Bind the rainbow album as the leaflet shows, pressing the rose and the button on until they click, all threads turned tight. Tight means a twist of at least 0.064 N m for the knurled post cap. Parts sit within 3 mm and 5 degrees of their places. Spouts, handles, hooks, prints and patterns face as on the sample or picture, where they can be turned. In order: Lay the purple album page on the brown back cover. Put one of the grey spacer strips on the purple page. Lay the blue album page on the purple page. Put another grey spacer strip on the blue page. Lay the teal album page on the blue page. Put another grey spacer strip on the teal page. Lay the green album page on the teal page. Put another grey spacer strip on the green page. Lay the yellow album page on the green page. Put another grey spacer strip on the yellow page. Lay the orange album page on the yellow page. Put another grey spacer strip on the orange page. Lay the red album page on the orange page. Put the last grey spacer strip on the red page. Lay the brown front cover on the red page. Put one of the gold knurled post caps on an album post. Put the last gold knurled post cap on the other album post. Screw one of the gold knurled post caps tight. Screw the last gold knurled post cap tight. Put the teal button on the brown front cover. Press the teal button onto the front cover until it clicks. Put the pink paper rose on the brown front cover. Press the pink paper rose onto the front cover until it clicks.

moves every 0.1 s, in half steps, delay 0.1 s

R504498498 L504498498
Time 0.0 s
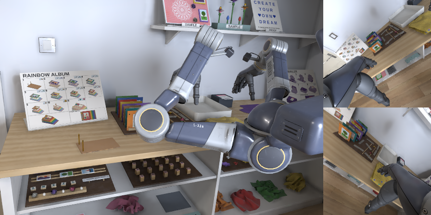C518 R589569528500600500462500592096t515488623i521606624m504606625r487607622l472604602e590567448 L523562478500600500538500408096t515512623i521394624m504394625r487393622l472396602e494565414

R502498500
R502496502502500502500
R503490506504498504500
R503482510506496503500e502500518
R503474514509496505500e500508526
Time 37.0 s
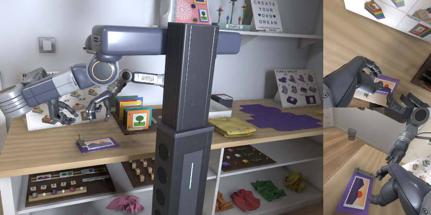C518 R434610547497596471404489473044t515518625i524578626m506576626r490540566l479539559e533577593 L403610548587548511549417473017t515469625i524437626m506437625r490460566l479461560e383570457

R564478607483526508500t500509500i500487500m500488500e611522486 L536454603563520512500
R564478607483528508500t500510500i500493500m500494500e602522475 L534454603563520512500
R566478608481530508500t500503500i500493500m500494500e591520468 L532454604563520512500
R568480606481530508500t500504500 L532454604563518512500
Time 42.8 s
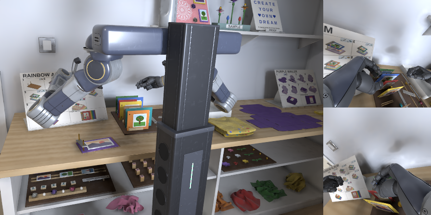C518 R470590621415543468464500593000t515546622i524552625m506551624r490540559l479540553e582589565 L419588600585543532535500406017t515469625i524437626m506437625r490460566l479461560e393587484

R478500484t500498501i499499500m500499500l500501498e495496511
R475500486t500498500i499500500m500500501r499502500l500501500e493494517
R483498492r499502502l500500502
Ri500499500m500499500r500501503
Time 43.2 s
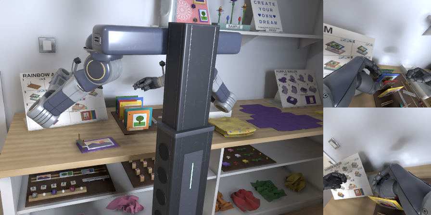C518 R465591618416543468464500593000t515543623i523553625m506552625r490541557l478541551e581589567 L419588601585543532535500406017t515469625i524437626m506437625r490460566l479461560e393587484

Rt500501500i500498499m500499499l501499502
R502500498m500499499r500499502l501499502
hold
R500500498
R500500498
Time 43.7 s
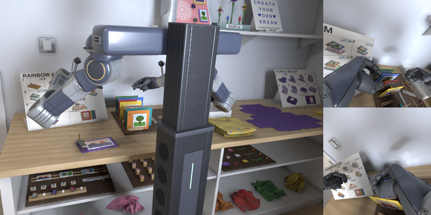C518 R465591618415543468464500593000t515543623i524553625m506552625r490541560l479540555e581589567 L419588600585543532535500406017t515469625i524437626m506437625r490460566l479461560e393587484

R500500498
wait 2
R513504513t501500500i499500500m500500499r500500501
R527510530t500495501i500504501m500504500r500500502l500500502
R540520547t500489501i501509500m500509500r500499505l500499504
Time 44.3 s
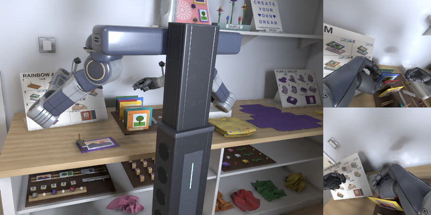C518 R467592622416543468464500593000t515542623i523554625m506553625r490541561l479540555e581589567 L419588600585543532535500406017t515469625i524437626m506437625r490460566l479461560e393587484

R549530558502500502500t500488501i501509500m500510501r500499505l500499504
R556544565r500499503
R556556567r500500501e482512502
R544562560e479508508
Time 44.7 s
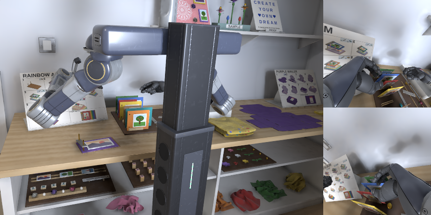C518 R479602636415542468464499593017t515531624i524563625m506563625r490540566l478539559e578593565 L419588600585543532535500406017t515469625i524437626m506437625r490460566l479461560e393587484

R526564548e473510511
R513558531502502500500e473512509
R504546520e478510506
R493534507e480508506
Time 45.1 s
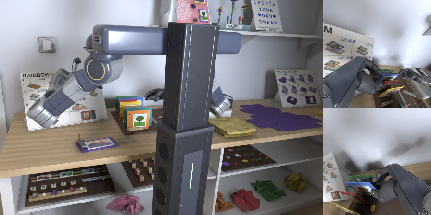C518 R483614644415542468464498593017t515531624i524563625m506563625r490540566l478539559e574594567 L419588601585543532535500406017t515469625i524437626m506437625r490460566l479461560e393587484

R482526498e482506506
R475518492
R475514490
R485508491
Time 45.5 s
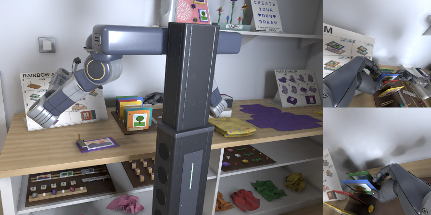C518 R478620644415542469465498593017t515530624i524563625m506563626r490540566l478539559e569597567 L419588600585543532535500406017t515469625i524437626m506437625r490460566l479461560e393587484

hold
hold
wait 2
R500496498
hold
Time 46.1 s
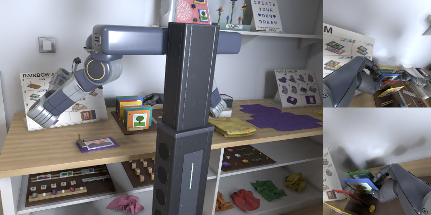C518 R478620643415542469465498594017t515530624i524563625m506563626r490540566l478539559e569597567 L419588600585543532535500406017t515469625i524437626m506437625r490460566l479461560e393587484

hold
R502498498
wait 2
R485504491502498500500
R470512485
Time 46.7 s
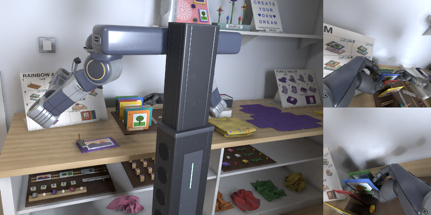C518 R477620643415542469464498593017t515530624i524563625m506563626r490540566l478539559e569597567 L419588600585543532535500406017t515469625i524437626m506437625r490460566l479461560e393587484

R468514485
R475512486
R487506491
hold
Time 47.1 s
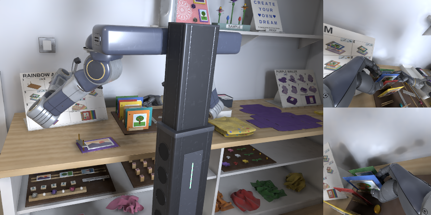C518 R471623640415543468464497593017t515530624i524563625m506563626r490540566l478539559e566599567 L419588600585543532535500406017t515469625i524437626m506437625r490460566l479461560e393587484

hold
Rt500504500i500496500m500495500
Rt500505500
Rt500505500i500495500m500494500
Rt499505500i499495500m500494500
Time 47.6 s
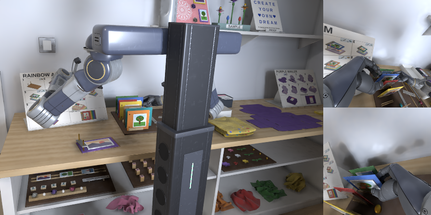C518 R471623640415543468464497593008t516535624i524559625m506558626r490540566l478539559e566599567 L419588600585543532535500406017t515469625i524437626m506437625r490460566l479461560e393587484

Rt499504500i499495500m500494500
Rt500505500i500495500m500499499
Rt500500499i500495500m500500499
Rt501508497i499497498m500494497
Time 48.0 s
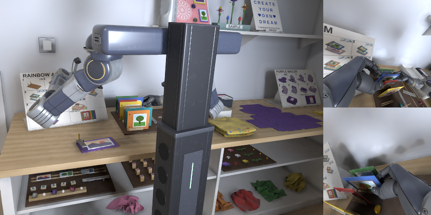C518 R471623641415543468464497593003t515537625i524555626m506556626r490540566l478539559e566599567 L419588601585543532535500406017t515469625i524437626m506437625r490460566l479461560e393587484

Rt501516494i498493497m499490496r500500497l501501498
Rt502522491i497490495m499488494
Rm499489495r500500497l501501497
Rr500500497
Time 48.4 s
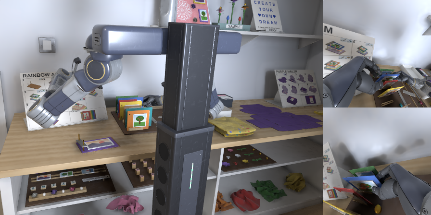C518 R471623640415543468464497593001t515539624i523554625m507555625r490540562l479540556e566599567 L419588600585543532535500406017t515469625i524437626m506437625r490460566l479461560e393587484

Rl500500498
R500496498r500500497l500500498
R500494498
R502486498r500501497l500501498
R502482498
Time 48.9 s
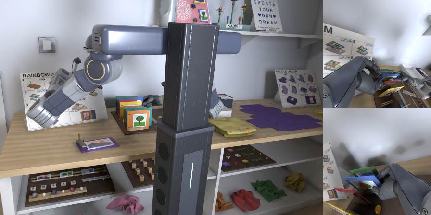C518 R471622640415543468464497593001t515539624i523554625m507554625r490540559l479540554e567598567 L419588601585543532535500406017t515469625i524437626m506437625r490460566l479461560e393587484

R502486498
Rr500501498l500501498
hold
hold
R500478498r499501499e511488511
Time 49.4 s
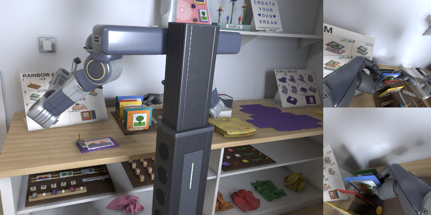C518 R471620640415543468464497593001t515539624i523554625m507554625r490541557l478542552e567598567 L419588600585543532535500406017t515469625i524437626m506437625r490460566l479461560e393587484

R500454498
R502428498
R500412496
R502406498e527456530
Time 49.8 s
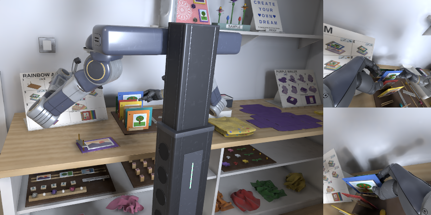C518 R471611640415543468464497593001t515539624i523555625m507554626r490542556l478542551e571594569 L419588601585543532535500406017t515469625i524437626m506437625r490460566l479461560e393587484

R502412496e527454530
R501428494
R501444490
R501456472498500500500
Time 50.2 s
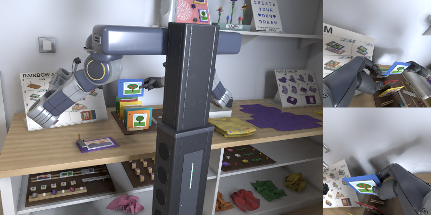C518 R471593640415543468464497593001t515539624i523555625m507554626r490542556l478542551e577586575 L419588600585543532535500406017t515469625i524437626m506437625r490460566l479461560e393587484

R502468454
R498490438
R493510428e521510470
R484518431498498500500
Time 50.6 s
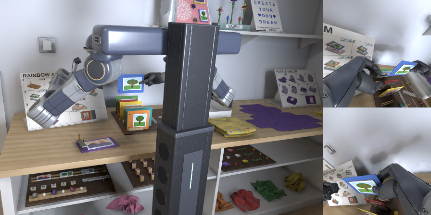C518 R471587629415543468464498593001t515539624i523555625m507554626r490542556l478542551e583584570 L419588600585543532535500406017t515469625i524437626m506437625r490460566l479461560e393587484

R479518442
R472512458
R469506473
R468502481
